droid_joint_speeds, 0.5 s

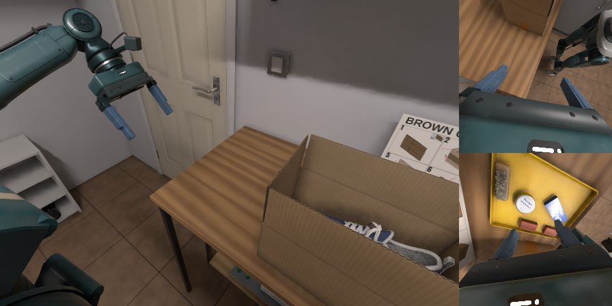R joints 43 60 -32 80 78 -106 -103, 443 -437 120, -13 19 -97, -92 -38 5, 74. L joints 87 82 -68 90 125 -100 -73, 400 393 315, 1 -58 -82, -100 0 -1, 110. Torso joints 481. Base. Head 27 38. Camera 106 40 551, 70 36 -62, 45 -89 0

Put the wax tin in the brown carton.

[0.10, -0.11, -0.05, -0.31, -0.11, 0.08, -0.42, 0.32, 0.00, 0.00, 0.00, 0.00, 0.00, 0.00, 0.00, 0.00, 0.000, 0.000, 0.000, 0.000, 0.00, 0.00]
